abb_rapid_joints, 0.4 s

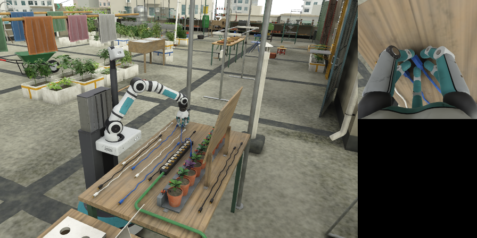R joints -50 27 91 9 57 117, 414 481 17, -5 16 -99, 31 -94 -16, 30, tips 0 -24 147, 22 -7 146, 14 19 146, -14 18 146, -22 -7 147. Torso joints 480. Base. Camera 1239 -1428 983, -38 83 -40, 91 42 3
MoveAbsJ [-50.3,27.3,90.8,9.5,57.0,117.4], vmax, fine, tool0;
g_MoveTo 30.2;
Set_thumb [0.0,-23.6,146.9];
Set_index [22.2,-6.9,146.5];
Set_middle [13.8,18.5,146.0];
Set_ring [-13.7,18.0,146.1];
Set_little [-22.0,-7.1,146.6];
Set_torso [480.3];
Set_base [0.0,0.0,0.0];

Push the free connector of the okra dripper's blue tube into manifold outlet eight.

MoveAbsJ [-50.3,27.5,90.9,9.5,56.8,117.4], vmax, fine, tool0;
g_MoveTo 30.8;
Set_thumb [0.0,-23.1,146.2];
Set_index [22.3,-6.8,146.1];
Set_middle [14.2,19.3,146.5];
Set_ring [-13.5,19.8,147.0];
Set_little [-22.0,-7.7,146.3];
